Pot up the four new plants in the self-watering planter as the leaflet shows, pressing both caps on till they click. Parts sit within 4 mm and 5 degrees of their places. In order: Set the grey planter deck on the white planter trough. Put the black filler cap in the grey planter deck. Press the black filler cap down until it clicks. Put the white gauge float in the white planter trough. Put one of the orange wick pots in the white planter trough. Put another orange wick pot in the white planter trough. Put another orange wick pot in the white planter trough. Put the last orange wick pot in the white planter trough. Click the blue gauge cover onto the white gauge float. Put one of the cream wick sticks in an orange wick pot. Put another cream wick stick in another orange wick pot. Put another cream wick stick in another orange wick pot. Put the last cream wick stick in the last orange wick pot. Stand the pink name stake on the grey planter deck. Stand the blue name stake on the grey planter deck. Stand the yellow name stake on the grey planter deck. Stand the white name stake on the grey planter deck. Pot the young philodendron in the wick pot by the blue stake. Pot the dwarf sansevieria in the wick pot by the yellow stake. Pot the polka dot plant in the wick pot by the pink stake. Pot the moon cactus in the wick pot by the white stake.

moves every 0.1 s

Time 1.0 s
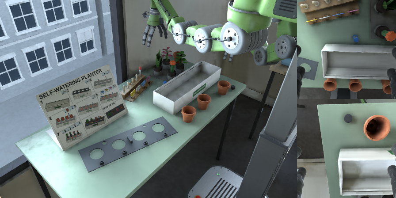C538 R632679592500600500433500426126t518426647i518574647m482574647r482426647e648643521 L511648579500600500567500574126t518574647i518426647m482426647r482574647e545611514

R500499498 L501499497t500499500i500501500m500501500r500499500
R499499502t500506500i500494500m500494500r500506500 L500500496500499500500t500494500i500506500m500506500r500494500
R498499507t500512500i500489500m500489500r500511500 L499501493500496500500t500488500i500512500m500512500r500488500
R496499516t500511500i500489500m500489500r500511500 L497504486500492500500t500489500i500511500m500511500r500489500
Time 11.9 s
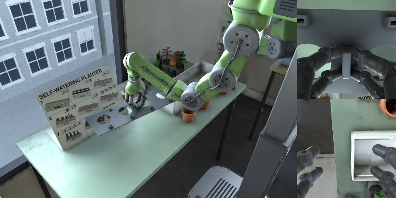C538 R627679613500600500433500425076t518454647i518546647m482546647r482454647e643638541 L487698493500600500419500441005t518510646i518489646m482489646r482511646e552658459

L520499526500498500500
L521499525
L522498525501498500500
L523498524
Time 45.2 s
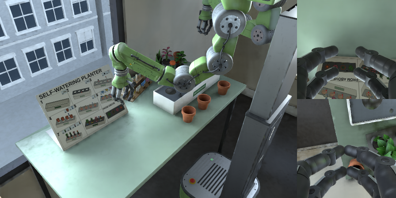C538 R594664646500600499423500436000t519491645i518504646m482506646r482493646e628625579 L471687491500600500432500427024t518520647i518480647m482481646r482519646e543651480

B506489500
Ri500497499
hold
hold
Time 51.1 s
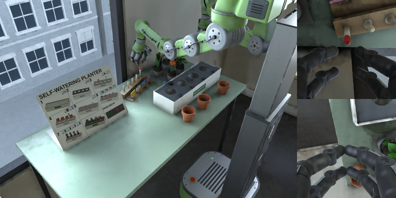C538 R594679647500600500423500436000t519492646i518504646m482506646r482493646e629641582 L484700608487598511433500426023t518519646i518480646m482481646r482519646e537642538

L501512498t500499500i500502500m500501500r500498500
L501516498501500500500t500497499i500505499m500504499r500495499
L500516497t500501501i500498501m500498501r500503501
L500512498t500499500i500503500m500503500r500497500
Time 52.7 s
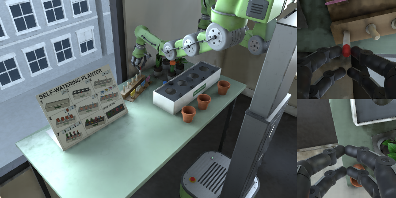C538 R594679647500600500423500436000t519492646i518504646m482506646r482493646e629641582 L484708608487598512433500426011t518513647i518486647m482492647r482508647e537643537

Ri500497499 Lm500504500r500495500
Lt500497499i500505498m500504498r500497498
Rm500496499 Lt500493497i500510496m500508495r500492495
Rm500496498 Lt500491496i500514494m500512493r500488493
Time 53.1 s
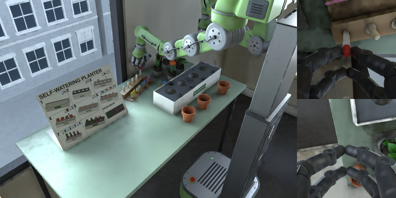C538 R594679647500600500423500436000t519492646i518505646m482506646r482493646e629641582 L484708608487598512433500426008t518512646i518488646m482494646r482506646e537643537

hold
Li500512495r500489495
hold
Ri500496498
hold
R503500499500501500500 L501495498
R507501501500502500500 L501489498
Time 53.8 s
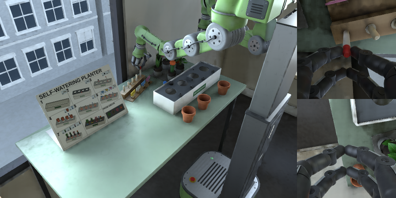C538 R595679648500600500422500437000t519492646i518505646m482506646r482493646e629641582 L484708608487598512433500426007t518511646i518488646m482495645r482506645e537643537

R516503504500504500500 L501479499
R526506507500507500500 L502469499
R534508510501509500500 L508464497
R539509512501511500500 L516464496
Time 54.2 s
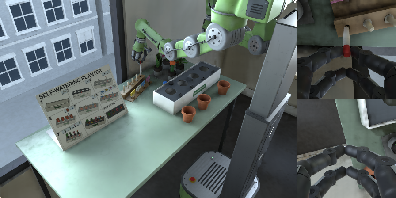C538 R605682651500600500417500445000t519492646i518505646m482506646r482493646e632643582 L485696608487598513433500426007t518511646i518488646m482495645r482506645e538643537

R539509511500511500500 L525465495
R535508510500510500500 L534466493
R526506508500507499500e507499503 L543471492e509505501
R517504504501505499500e504496501 L548478492e522514498
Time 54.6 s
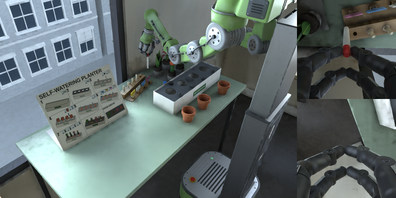C538 R620686656500600499410499457000t519492646i518504646m482506646r482493646e637645584 L499682606487598513433501426007t518511646i518488646m482495645r482506645e544648535

R509502501e502499500 L551486491e524516498
Re500501502 L552493490e525513495
L552495491
R500499498500500500500 L553499491
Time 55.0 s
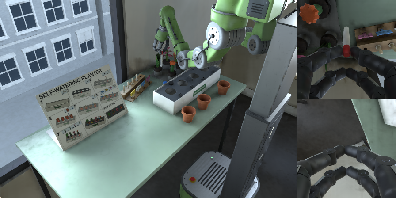C538 R622687657500600500409500459000t519492646i518504646m482506646r482493646e638645583 L522677602486598513433501426007t518511646i518488646m482495645r482506645e556655532

L553500492
R500498499 L554500492500499500500
L554500494
L554500498
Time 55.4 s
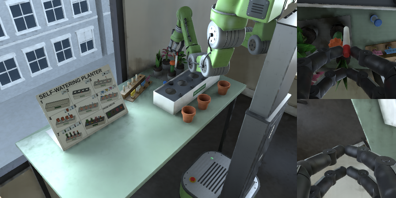C538 R622687657500600500409500459000t519492646i518504646m482506646r482493646e638644584 L545677599486598514433501426007t518511646i518488646m482495645r482506645e568655526

L552500506
L549500515
L543504520
L536509521
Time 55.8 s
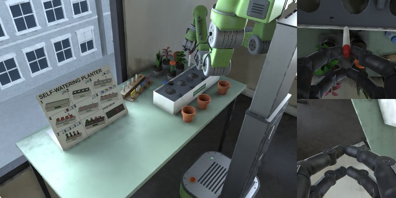C538 R622687657500600500409500459000t519492646i518504646m482506646r482493646e638644584 L566678605486598512433500425007t518511646i518488646m482495645r482506645e577654530

L524513515
L511513506
L503509500
L500503498e499489491
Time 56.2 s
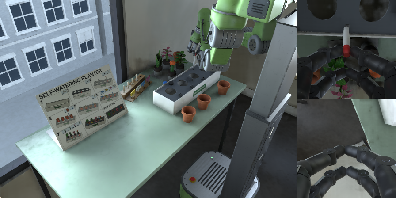C538 R622687657500600500409500459000t519492646i518504646m482506646r482493646e638644584 L573684610486598512433500425007t518511646i518488646m482495645r482506645e580656533

L499500498
hold
hold
hold
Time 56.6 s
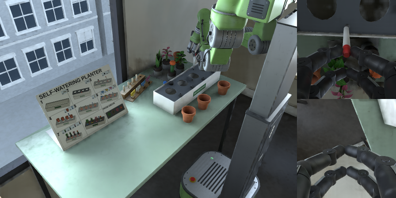C538 R622687657500600500409500459000t519492646i518504646m482506646r482493646e638644584 L573684610486598513433500426007t518511646i518488646m482495645r482506645e580657532

R500499498
R499499497m500497499
hold
hold
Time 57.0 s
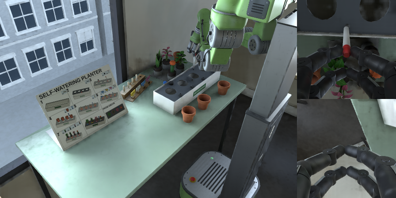C538 R622687656500600500409500459000t519492646i518504646m482506646r482493646e638645583 L573684610486598513433500426007t518511646i518488646m482495645r482506645e580657532

R500499498
hold
hold
L500500498501500501500
L499501498501500503500
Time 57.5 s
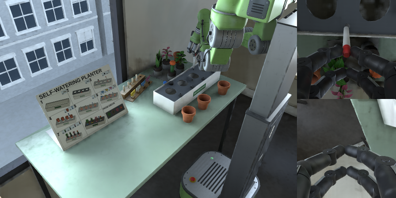C538 R622687656500600500409500459000t519492646i518504646m482506646r482493646e638645583 L573684610485598513433500425007t518511646i518488646m482495645r482506645e580657532

L499503498
L500504499
L500504499
L500504498
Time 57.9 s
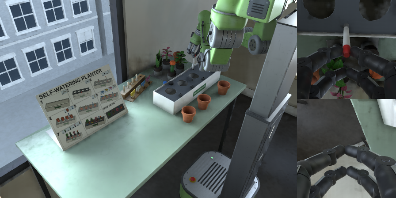C538 R622687656500600500409500459000t519492646i518504646m482506646r482493646e638645583 L572686610484598514433499426007t518511646i518488646m482495645r482506645e580658532

L500505498
L500505498
L501505498
L501504498
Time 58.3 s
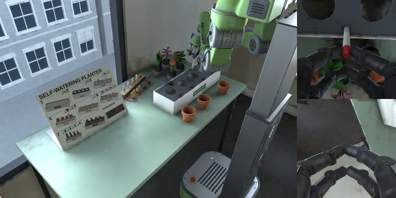C538 R622687656500600500409500459000t519492646i518504646m482506646r482493646e638645583 L573688610484598514433500426007t518511646i518488645m482495645r482506645e580659531

L500504498
L499499499
Lt500492497i500511497
hold
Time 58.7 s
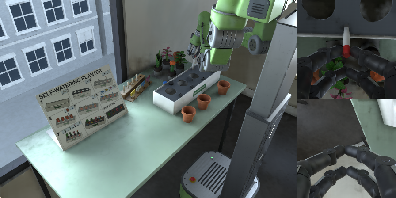C538 R622687656500600500409500459000t519492646i518504646m482506646r482493646e638645583 L572688610484598513433499426007t518511646i518488646m482495645r482506645e580659531

Rt500501499i500497499 L500500498
hold
Rm500496498
Rt500502499 L500499497
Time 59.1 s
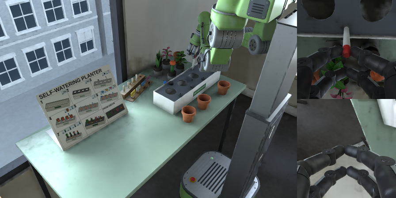C538 R622687656500600500409500459000t519491646i518504646m482506646r482493646e638645583 L573688610484598514433499426007t518511646i518488646m482495645r482506645e580659531

L500496498
L500493499
L500491499
L500492498
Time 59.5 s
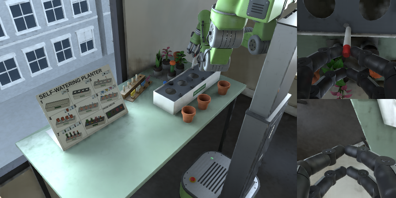C538 R622687656500600500409500459000t519491646i518504646m482506646r482493646e638645583 L572685610484598514433499426007t518511646i518488647m482495645r482506645e580658532

hold
Ri500496498
hold
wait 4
L500501499500500498500
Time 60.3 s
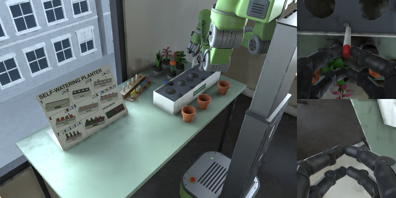C538 R622687656500600500409500459000t519491646i518504646m482506646r482493646e638645583 L572685610484598514433499426007t518511646i518488647m482495645r482506645e580657532

L499503499
L499504499i500512495
L500505499500500499500
L500505499
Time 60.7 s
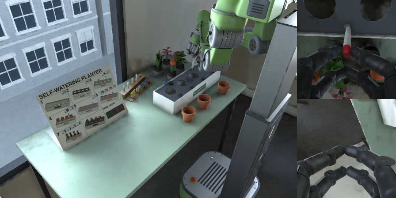C538 R622687656500600500409500459000t519491646i518504646m482506646r482493646e638645583 L572687610486598513433501426007t518511646i518488646m482495645r482506645e579658532

L500505498
L500505498
L500505498
L500499498
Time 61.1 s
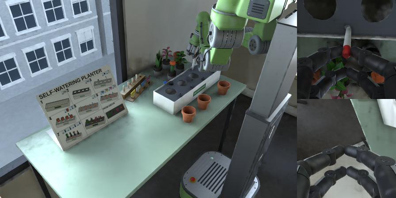C538 R622687656500600500409500459000t519491646i518504646m482506646r482493646e638645583 L572688610487598514433501426007t518511646i518488646m482495645r482506645e579659532

hold
hold
Rm500497499
hold
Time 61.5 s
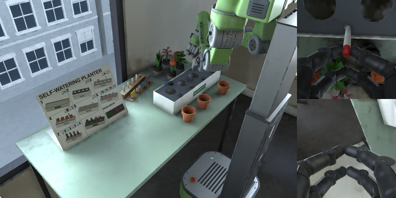C538 R622687656500600500409500459000t519491646i518504646m482506646r482493646e638645583 L572688610487598513433501426007t518511646i518488646m482495645r482506645e579659532

hold
L500496498
L500493498
L500492499
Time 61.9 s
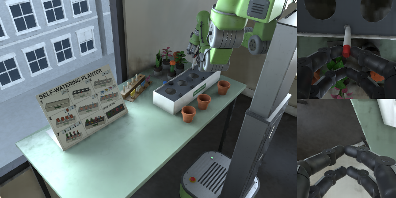C538 R622687656500600500409500459000t519491646i518504646m482506646r482493646e638645583 L572686610486598513433501426007t518511646i518488646m482495645r482506645e579658532

L500493498
L500494498
hold
hold
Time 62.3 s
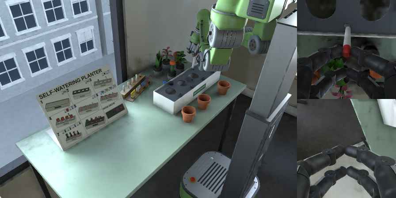C538 R622687656500600500409500459000t519491646i518504646m482506646r482493646e638645583 L572685610486598513433501426007t518511646i518488646m482495645r482506645e579657532

L500499499
hold
L499500499501500499500
L498502499
L499504499501500499500
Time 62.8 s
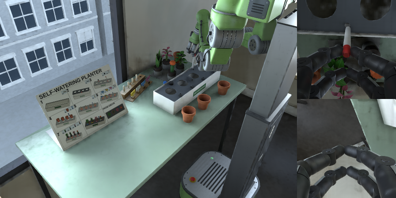C538 R622687656500600500409500459000t519491646i518504646m482506646r482493646e638645583 L572685610487598514433502426007t518511646i518488646m482495645r482506645e579658532

L500504499
Rm500496498 L500504499
Rt500503499 L500505499
L500505498
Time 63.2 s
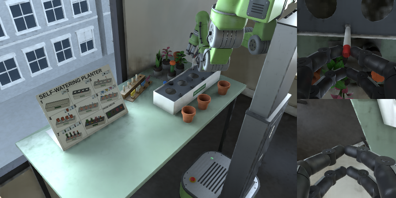C538 R622687656500600500409500459000t519491646i518504646m482506646r482493646e638645583 L572688610488598514433503426007t518511646i518488646m482495645r482506645e579659531

L500504498
L500506498
hold
L500499498500500500500
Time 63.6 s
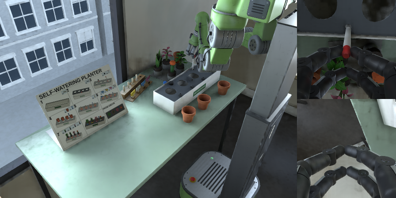C538 R622687656500600500409500459000t519491646i518504646m482506646r482493646e638645583 L572688610488598515433503426007t518511646i518488646m482495645r482506645e579659531

Ri500497499
hold
hold
Rt500502499
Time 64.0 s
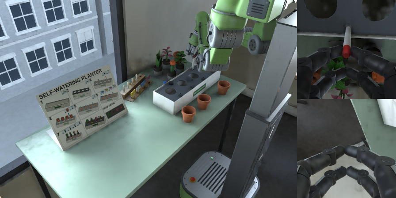C538 R622687656500600500409500459000t519491645i518504646m482506646r482493646e638645583 L572688611488598515433503426007t518511646i518488646m482495645r482506645e579659531

hold
L500499498
L500496498
L500493499
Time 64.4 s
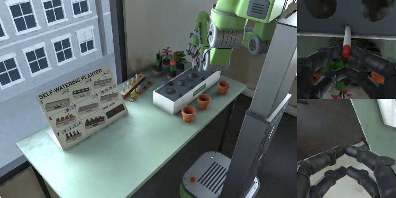C538 R622687656500600500409500459000t519491645i518504646m482506646r482493646e638645583 L572687610488598515433503426007t518511646i518488646m482495645r482506645e579659531

L500492499
L500492498
L500495498
hold
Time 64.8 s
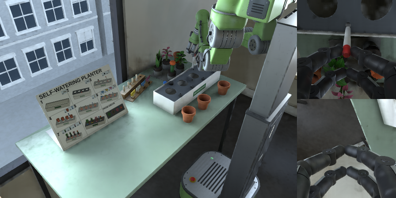C538 R622687656500600500409500459000t519491645i518504646m482506646r482493646e638645583 L572685610488598515433503426007t518511646i518488646m482495645r482506645e579658532

hold
hold
L501501498500500499500
L501503497
L501504496
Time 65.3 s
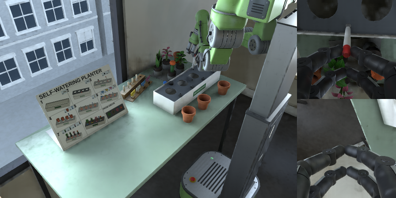C538 R622687656500600500409500459000t519491645i518504646m482506646r482493646e638645583 L572686610489598515433503426007t518511646i518488646m482495645r482506645e579658532

Ri500496498 L501504497
L501505498
L500505498
Rm500497499 L500505498i499513495
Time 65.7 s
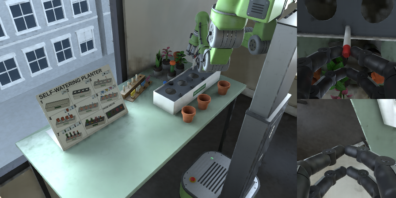C538 R622687656500600500409500459000t519491645i518504646m482506646r482493646e638645583 L572688610489598515433503426007t518511646i518488646m482495645r482506645e579660531

L500505498
L500504499
hold
hold
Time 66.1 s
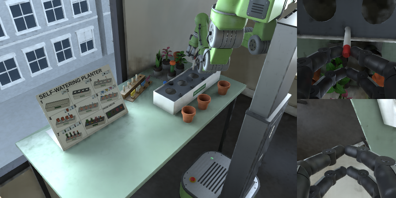C538 R622687656500600500409500459000t519491645i518504646m482506646r482493646e638645583 L572690610489598515433503426007t518511646i518488646m482495645r482506645e579660530

L500500498
L500506498
L500513498
L500522498
